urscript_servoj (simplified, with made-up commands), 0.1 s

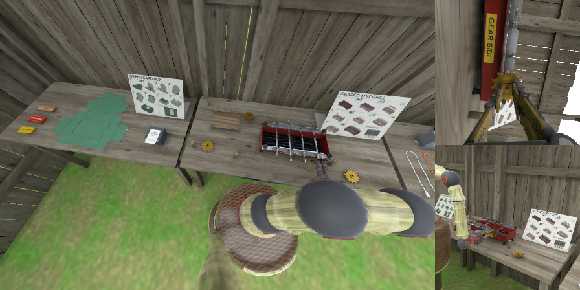R joints 102 14 82 76 98 89 -92, 215 -460 121, 94 -35 0, 6 15 99, 22. Torso joints 265. Base. Camera 34 174 918, 46 -8 -88, -18 -98 0
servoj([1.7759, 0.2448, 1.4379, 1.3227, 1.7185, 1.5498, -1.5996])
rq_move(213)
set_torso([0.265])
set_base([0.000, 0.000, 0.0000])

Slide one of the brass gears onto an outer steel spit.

servoj([1.7368, 0.2480, 1.4355, 1.3194, 1.7581, 1.5462, -1.5986])
rq_move(255)
set_base([0.000, 0.000, -0.0001])
